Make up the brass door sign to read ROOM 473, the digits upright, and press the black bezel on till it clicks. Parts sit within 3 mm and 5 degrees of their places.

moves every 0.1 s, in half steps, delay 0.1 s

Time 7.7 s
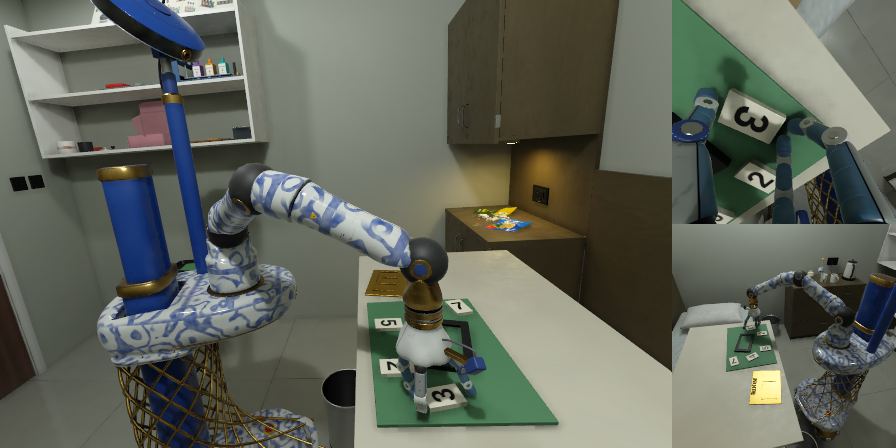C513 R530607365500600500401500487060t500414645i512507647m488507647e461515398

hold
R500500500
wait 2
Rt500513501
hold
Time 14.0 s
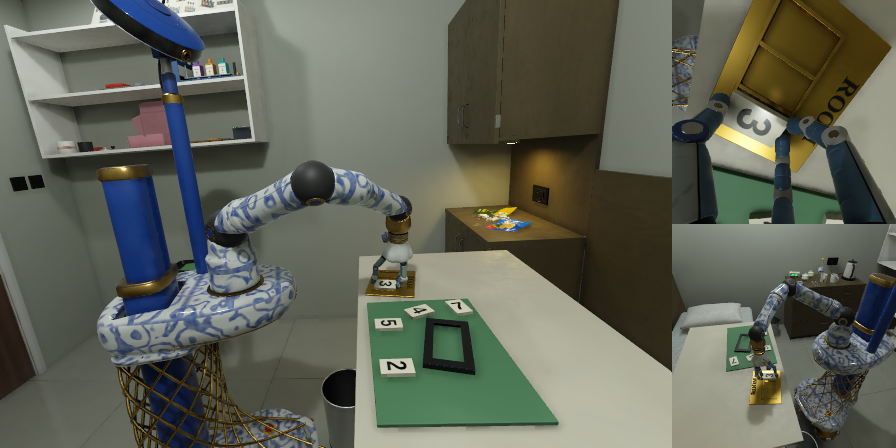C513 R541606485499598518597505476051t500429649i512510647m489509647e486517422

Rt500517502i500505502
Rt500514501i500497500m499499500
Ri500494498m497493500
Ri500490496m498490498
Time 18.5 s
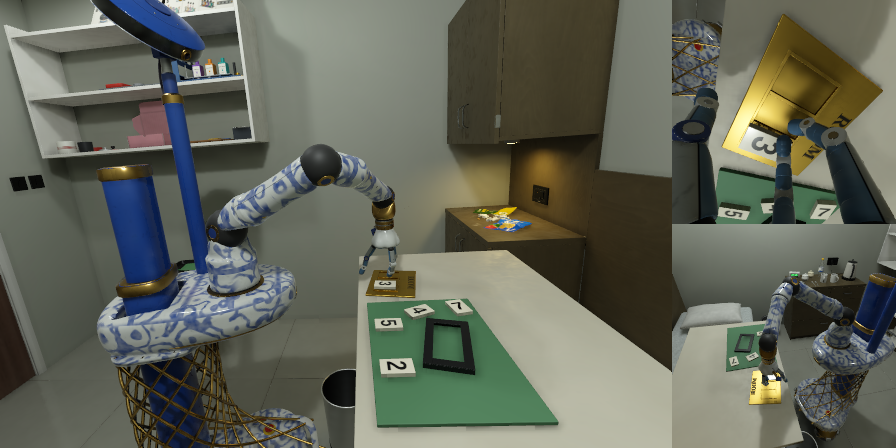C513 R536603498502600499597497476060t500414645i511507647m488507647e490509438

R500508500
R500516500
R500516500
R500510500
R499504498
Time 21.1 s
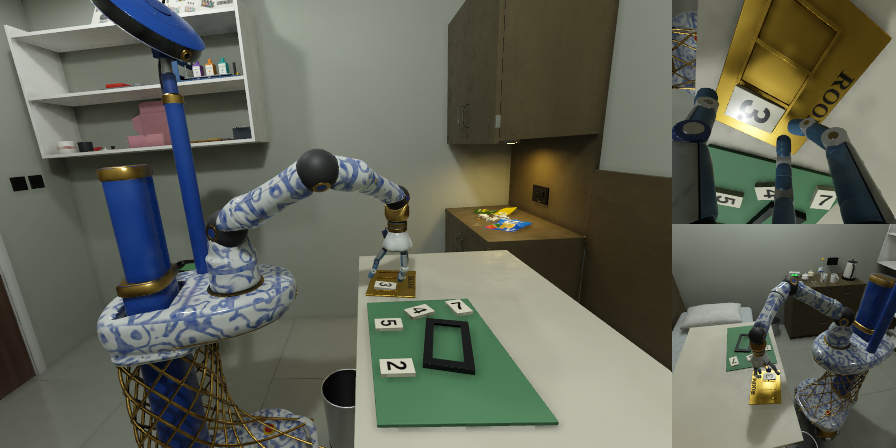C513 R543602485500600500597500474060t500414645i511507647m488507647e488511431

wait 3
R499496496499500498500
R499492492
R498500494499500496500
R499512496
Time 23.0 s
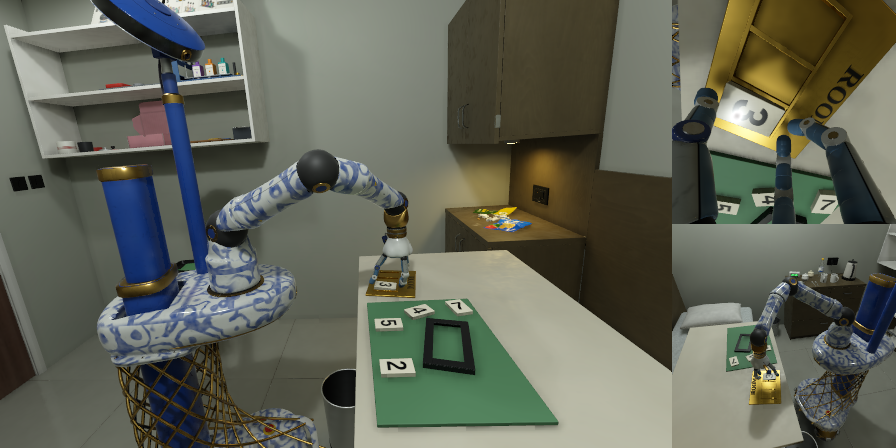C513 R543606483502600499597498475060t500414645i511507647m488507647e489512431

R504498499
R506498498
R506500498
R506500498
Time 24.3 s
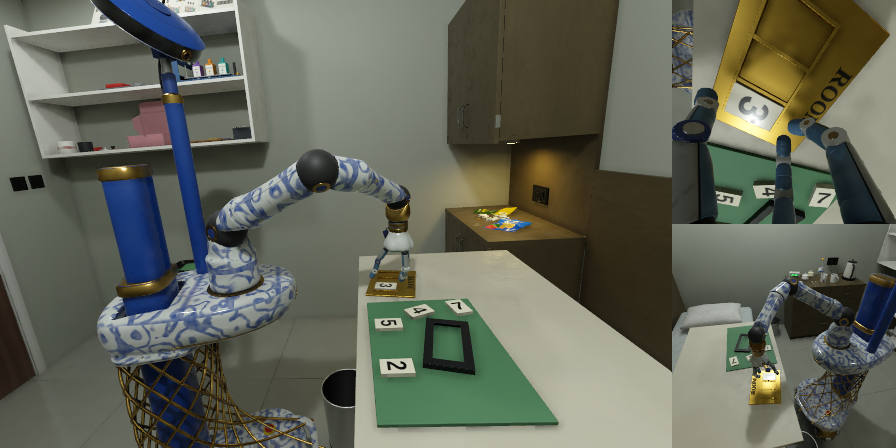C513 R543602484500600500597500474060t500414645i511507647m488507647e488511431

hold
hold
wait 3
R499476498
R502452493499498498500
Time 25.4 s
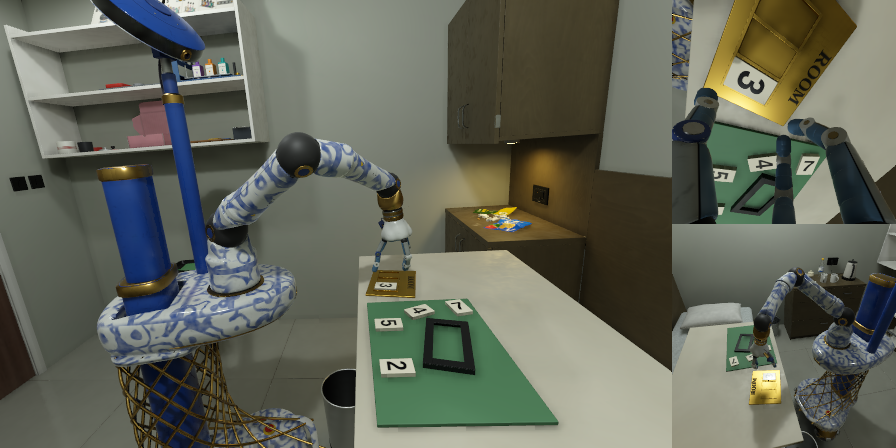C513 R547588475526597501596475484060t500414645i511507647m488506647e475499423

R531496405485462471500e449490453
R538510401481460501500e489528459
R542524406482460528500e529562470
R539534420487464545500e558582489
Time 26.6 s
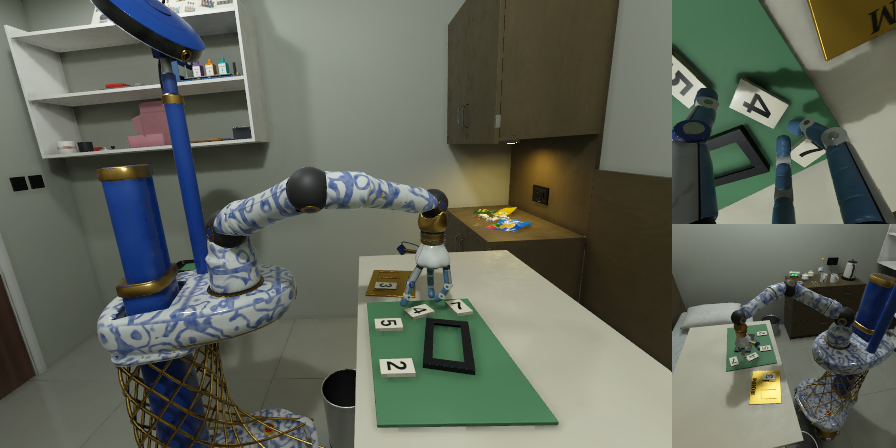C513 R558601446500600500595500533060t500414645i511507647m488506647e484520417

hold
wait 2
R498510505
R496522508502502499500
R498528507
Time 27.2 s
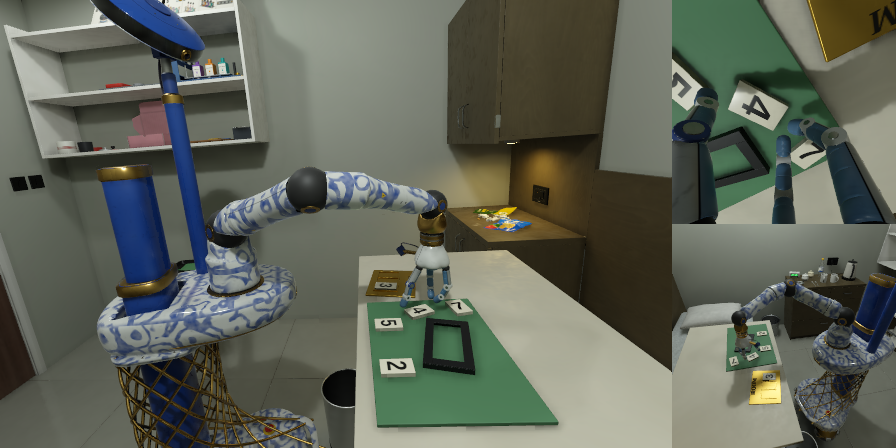C513 R557603447500600500595500532060t500414645i511507647m488506647e484520417

R498526505
R499520503
R500514500
R500510500
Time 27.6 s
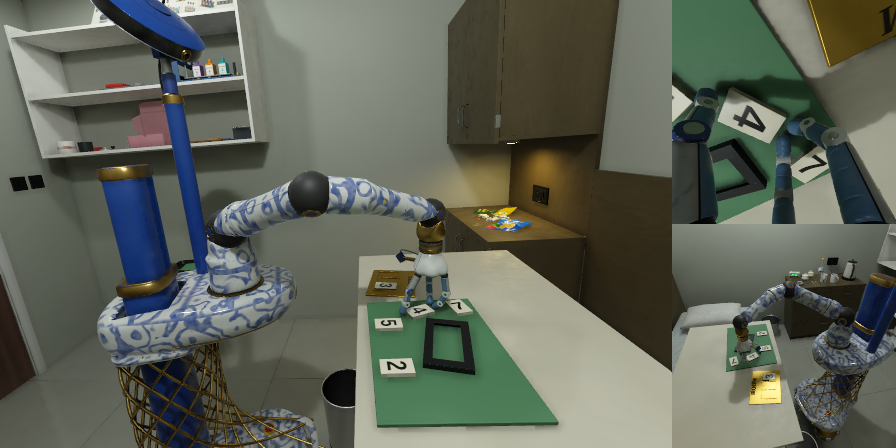C513 R557607447500600500595500532060t500414645i511507647m488506647e485522417

hold
hold
R500502500t500507501m499501500
Rt500511501m501501500
Rt500513501
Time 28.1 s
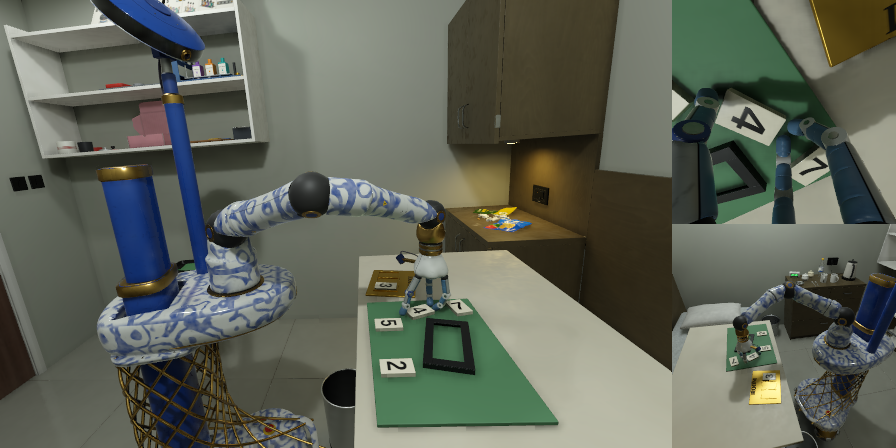C513 R557608447500600500595500532057t500418646i511507647m488506647e485522417

Rt500515500i501499500m502501500
Rt500516499
Rt500518498i502499499m502501499
Rt500519499i501497499m501499499
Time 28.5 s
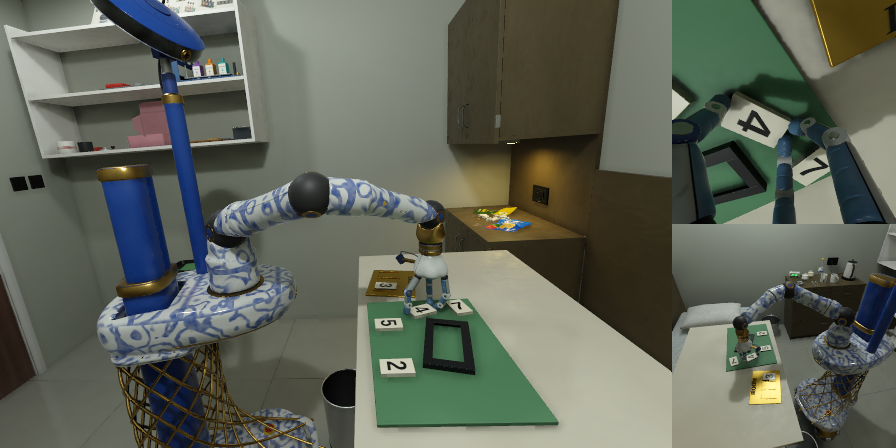C513 R557608447500600500595500532050t500429645i512509647m489509647e485522417

Rt500518502i501494499m500495499
hold
hold
R500478504
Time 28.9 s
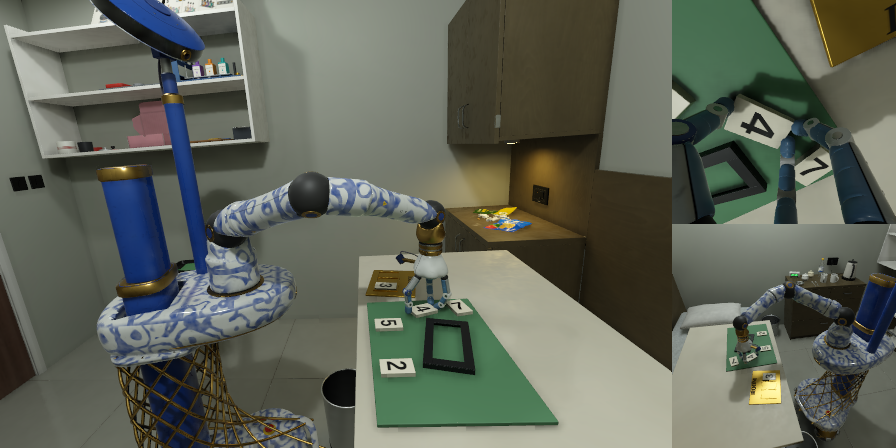C513 R557608447500600500595500532051t500433645i513511647m490512647e485522417

R499452513499500496500e492476501
R493432539498506484500
R486428565498512467500
R481442588504520452500e448412504
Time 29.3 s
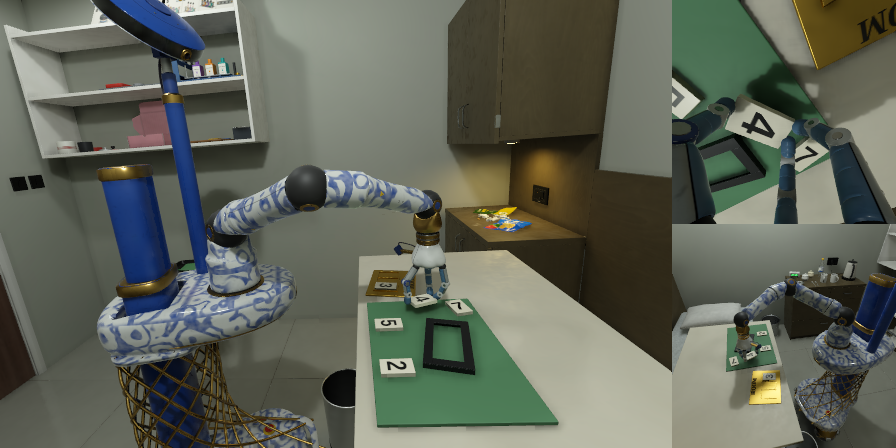C513 R557600451505600500595495530051t500433645i513512647m489512647e483517417

R477460604510524447500e453418517
R476476613519526459500e475438531
R477484617525528480500e500464540
R481494618531528503500e526500537
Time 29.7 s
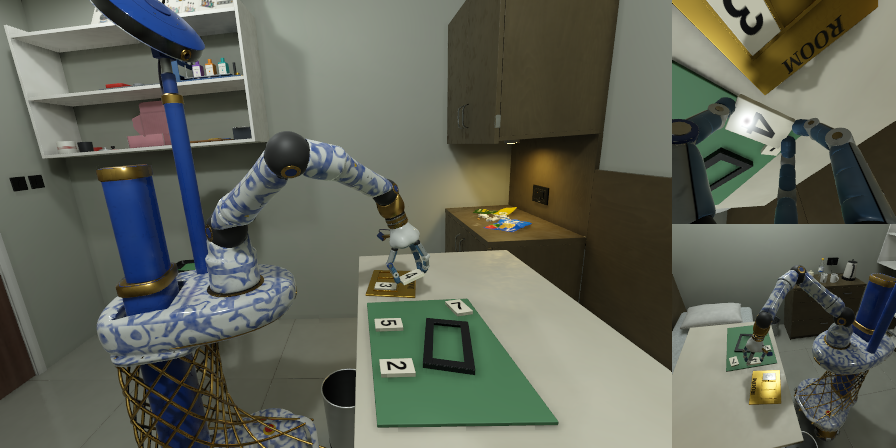C513 R554590472538592501592462513051t500433645i513512647m489512647e474500421

R485504616534528522500e546530532
R488516611533528539500e563556532
R488530600529526551500e570576534
R492542576522520549500
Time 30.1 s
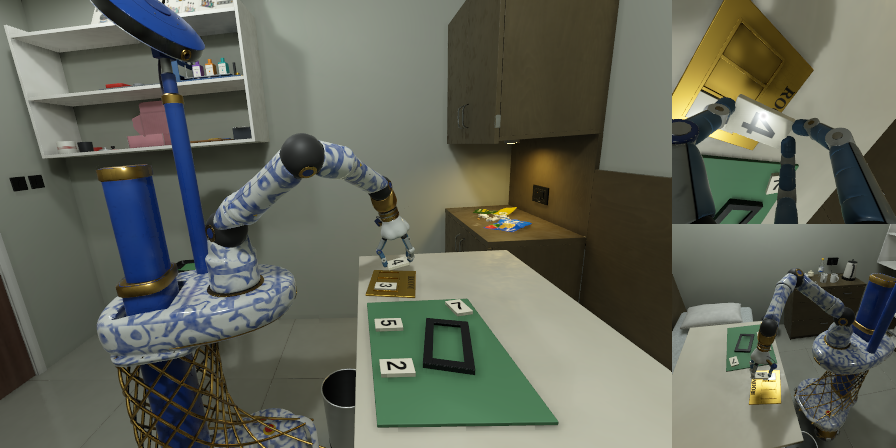C513 R550591500523596517596480482051t500433645i513512647m489512647e487508431

R495550549516516539500
R498542524509508524500
R499528509503502509500
R499516503
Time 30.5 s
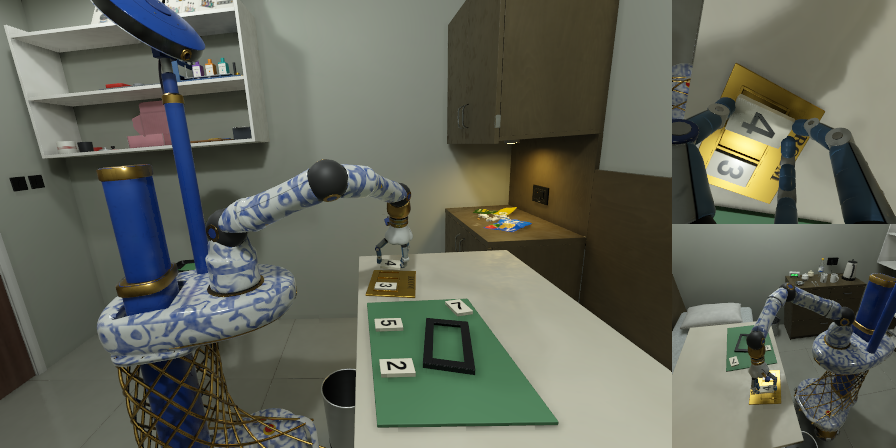C513 R548600509502597525596505472051t500433645i513512647m489512647e494518435

R499508498
hold
hold
hold
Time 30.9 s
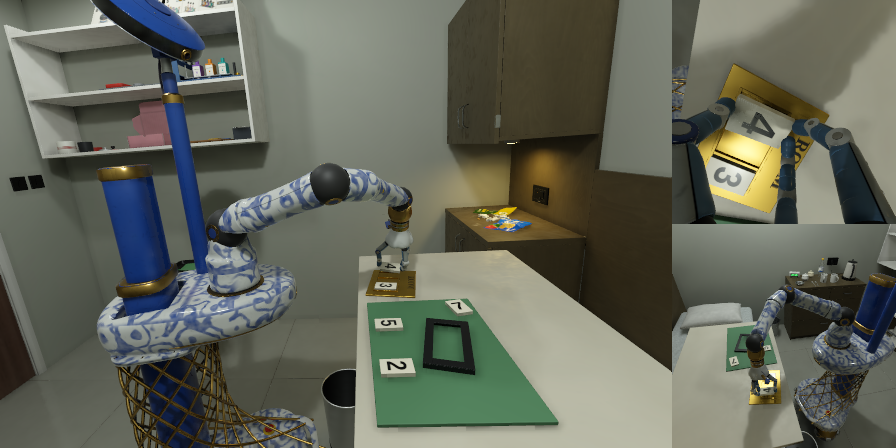C513 R548602509501597525596506472051t500433645i513512647m489512647e494520435

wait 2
R494504500500504496500
R485508499500506489500
R485510499
R492510501
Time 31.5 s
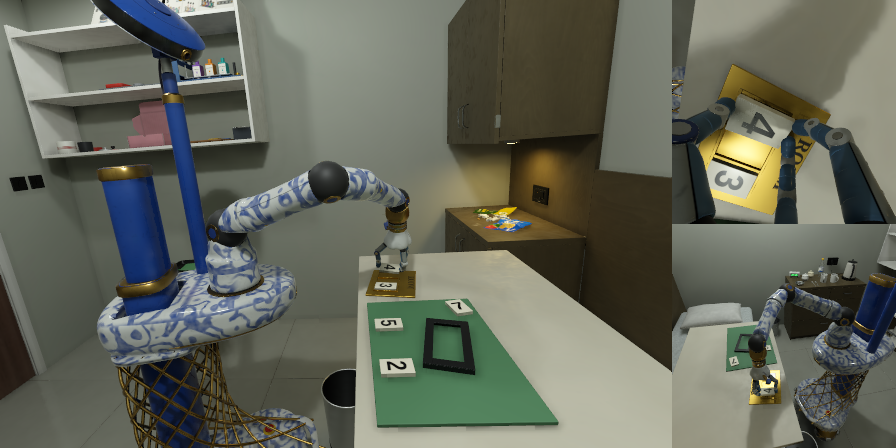C513 R547603509505597525595502470051t500433645i513512647m489512647e493517434

R498512501
R499510498
R502504495
R504502492499500498500e500506494
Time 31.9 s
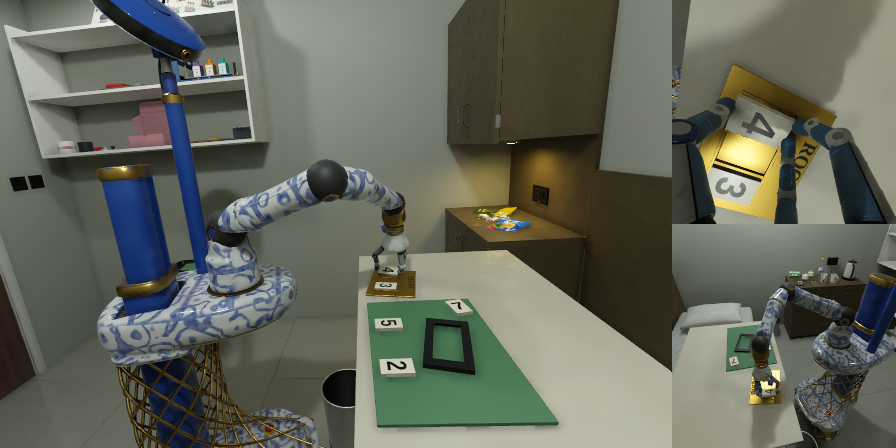C513 R546606509507596526595501470051t500433645i513512647m489512647e493518434

R502500495492500496500
R500500500487500494500
hold
R500500500497500497500
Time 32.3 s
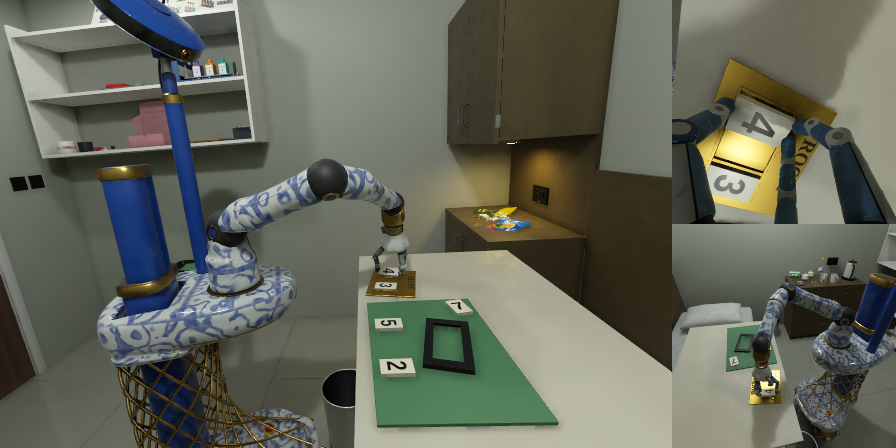C513 R546606508509598520595497470051t500433645i514512648m490512647e493516436

hold
hold
Rt500489499i497493498m498492499
Rt500494501i495489497m496487498
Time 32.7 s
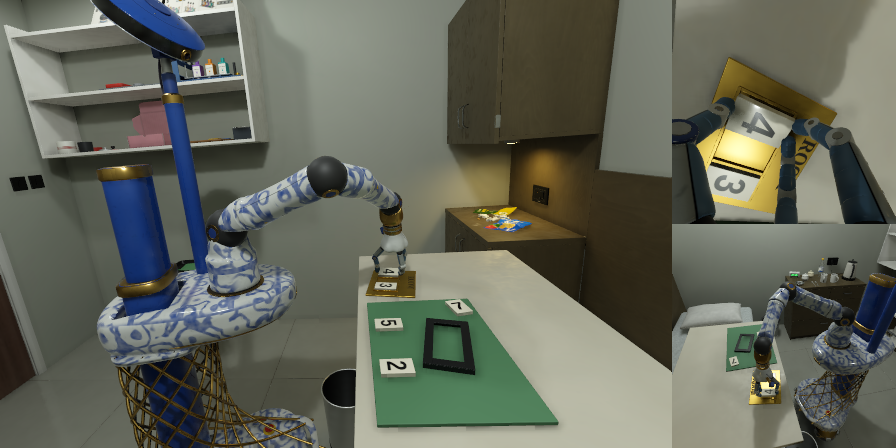C513 R546606508510598520595496470051t500433645i514512648m490512647e493515436

Rt500497502i494486496m495484497
Rt500501503i493487496m496484497
Rt500502503m496486498
Rt500500502i495492496m497488499
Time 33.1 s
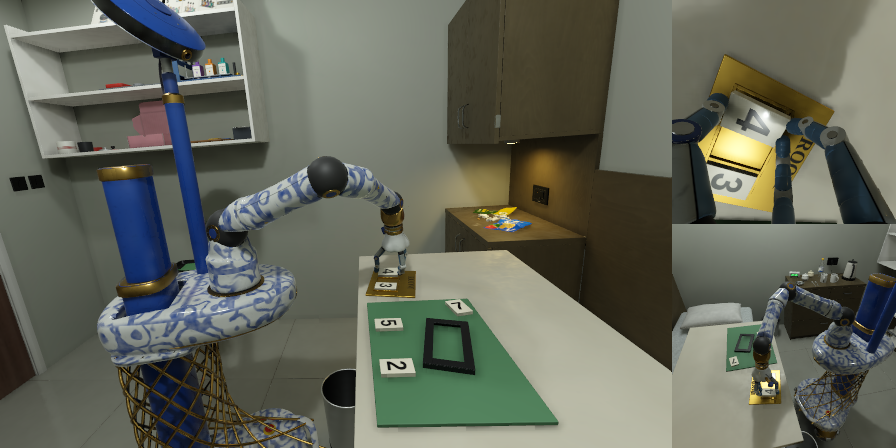C513 R547606508511597520595496470051t500424647i511504647m487505646e493515436

Rt500495500i496495496m498491500
hold
R492502501t500482492i502504500m501504500
Ri503508501m502506499
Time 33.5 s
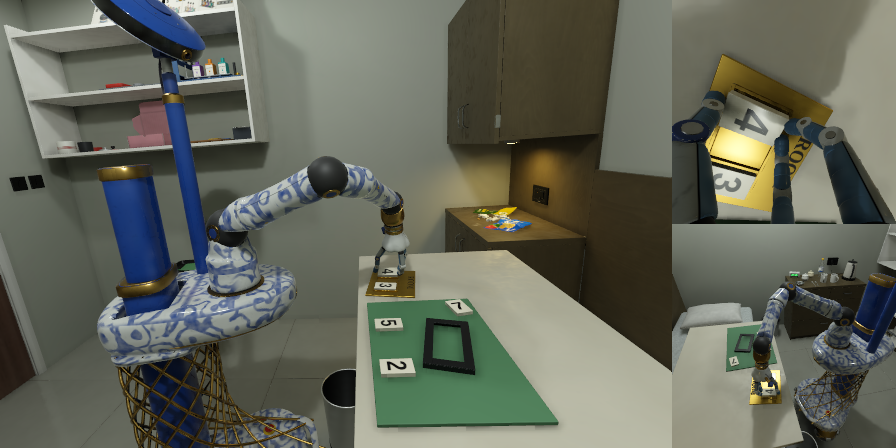C513 R547606508511598519595496470054t500418647i510504646m488504647e493516436

Rt500490495i504509502m501507499
Ri504506501m500504498
Rt500502501i500499500m499499499
R500498500t500505503i498495500m499496501
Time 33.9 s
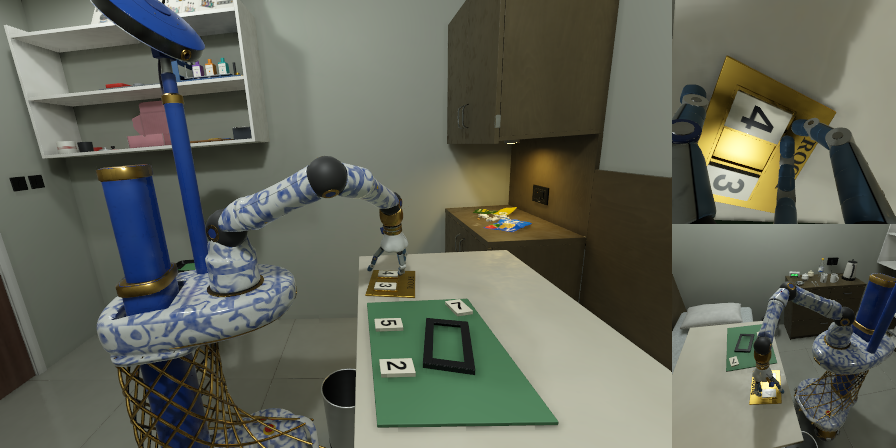C513 R546606508510598519595496470070t500405640i514513647m490511645e493515436

R500488500t500506503i498495499
R500478500t500505503i498497499
Rt500503502
R498494501t500502501m500499500
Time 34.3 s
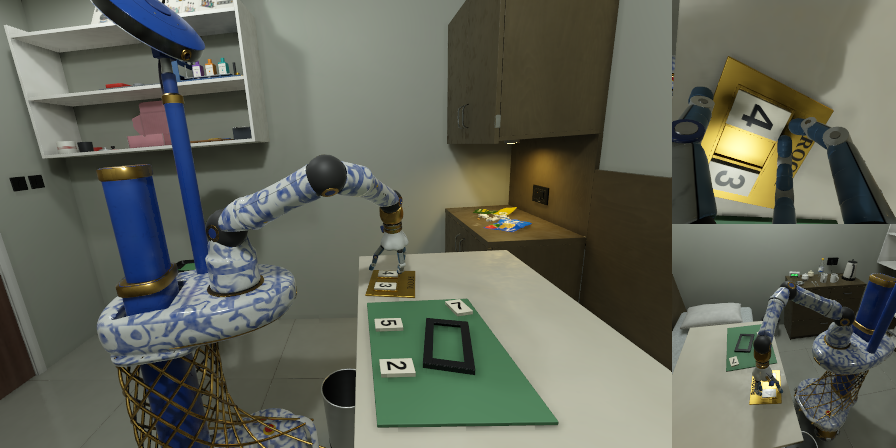C513 R546603508510598519595496470062t500411644i512508647m488508647e492514436

Ri500499500
hold
hold
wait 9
R502486499493500505500
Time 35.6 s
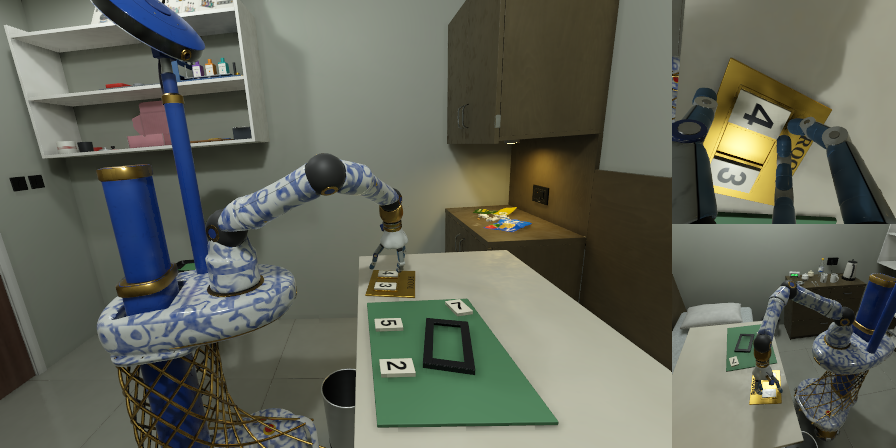C513 R546603508510598520595496470060t500413645i512507646m488507647e492514436

R504474500484500508500
R508480499474500512500
R510494498469500514500
R508508497477500508500
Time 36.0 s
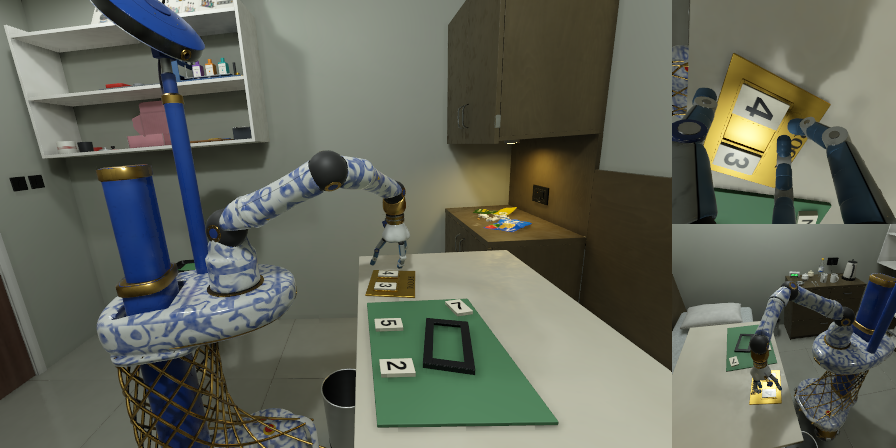C513 R547600507502600504596499471060t500413645i512507646m488507647e495513446

R504518499489500500500e509512518
R502514495
hold
hold
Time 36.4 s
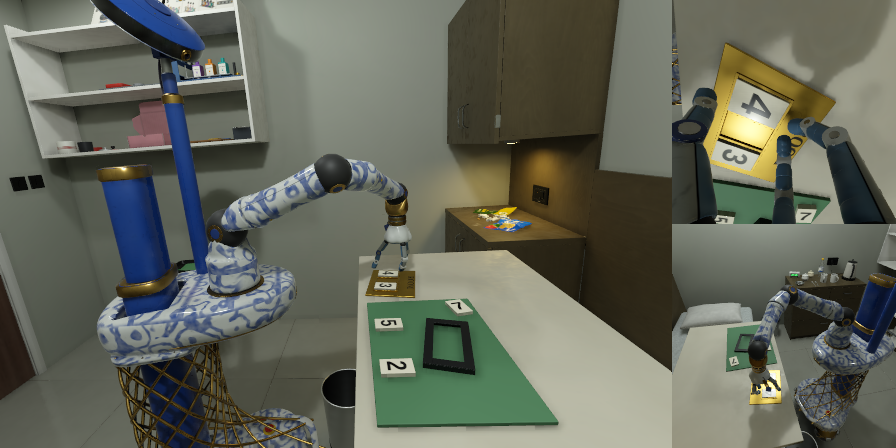C513 R548602507502600499596498471060t500413645i512507646m488507647e496515448

hold
R500508500
R500516500
R500516500
R500510500
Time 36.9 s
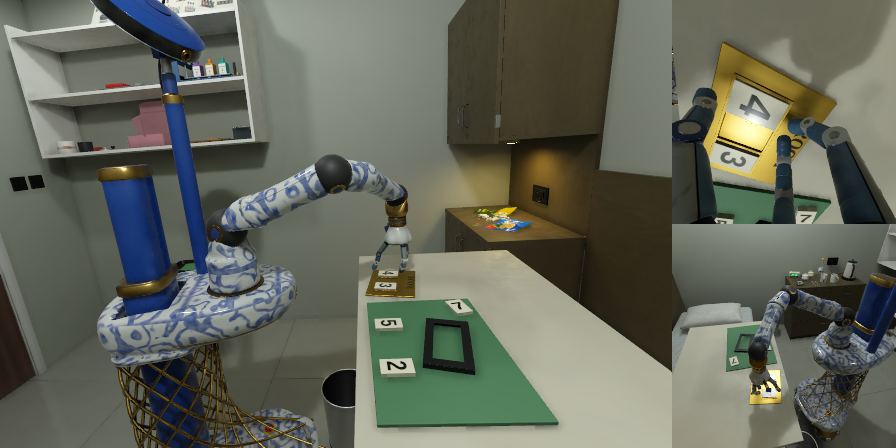C513 R548604507502600499596498471060t500413645i512507646m488507647e497515449

R502504499
R504500499
R504498499
R504500499
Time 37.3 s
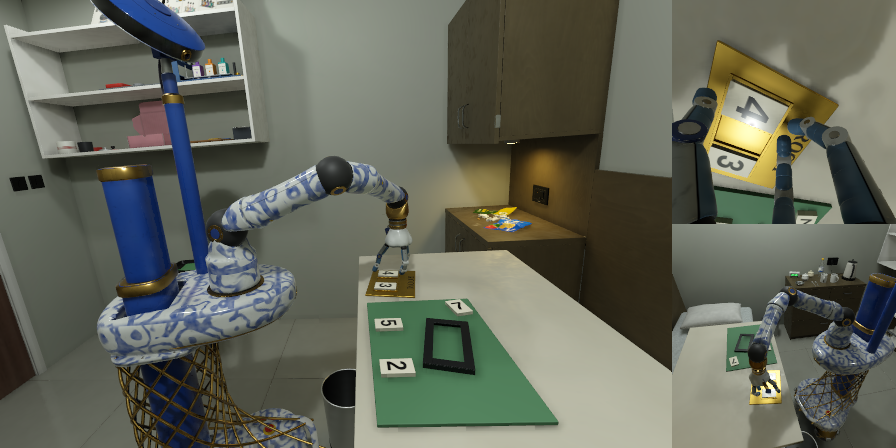C513 R549605507502600499596498471060t500413645i512507646m488507647e497516449

R506500500
R506500500
R504500499
R504498499
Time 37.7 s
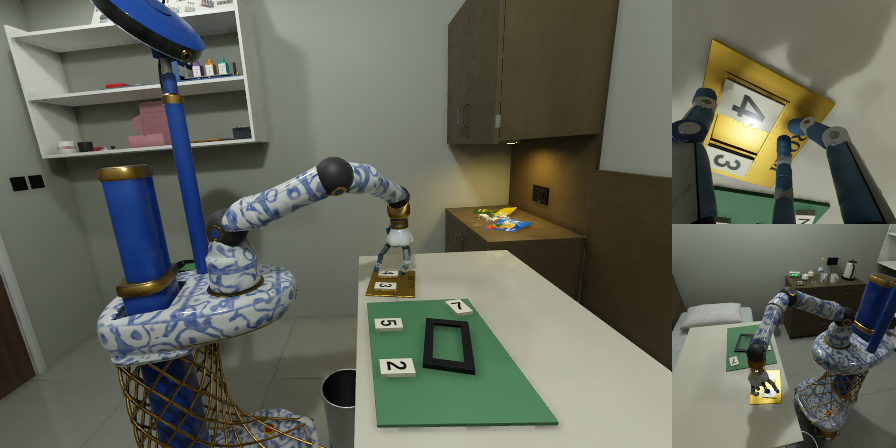C513 R550606506502600499596498471060t500413645i512507646m488507647e497517449

R504498499
hold
hold
R498484505501498502500
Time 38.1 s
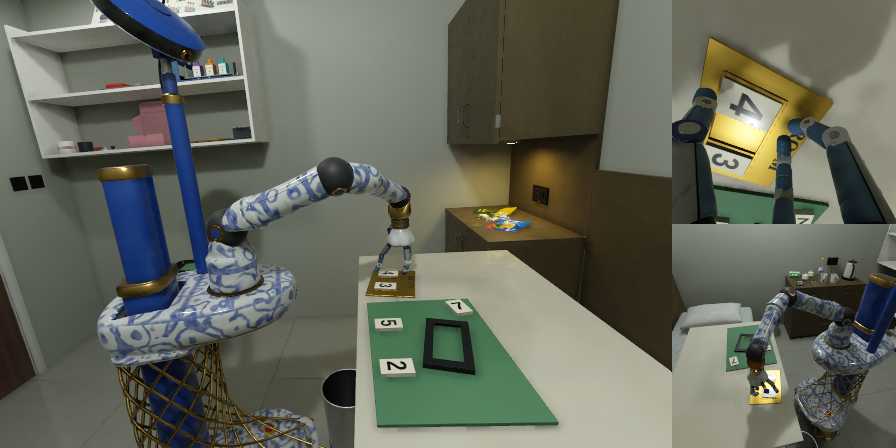C513 R550605506502600499596498471060t500413645i512507646m488507647e497517449

R493470511501496504500
R492476514501494504500
R493492511501494502500
R496502508
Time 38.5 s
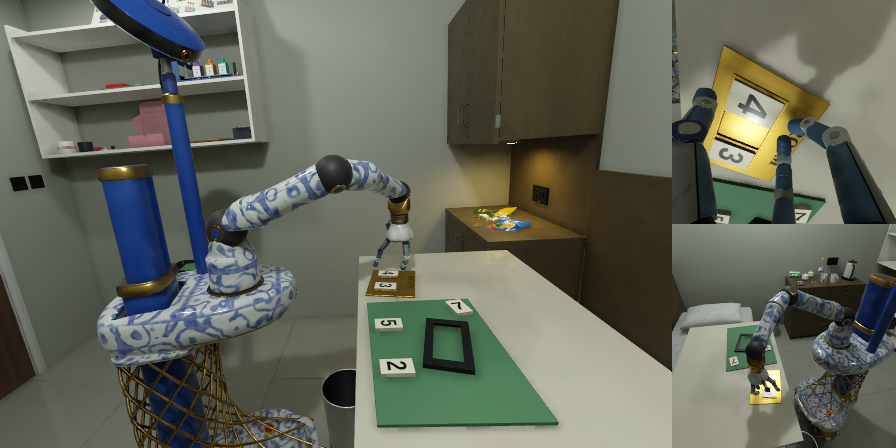C513 R549601508500600500596500474060t500413645i512507646m488507647e497515450

R498502505500498500500
hold
hold
hold
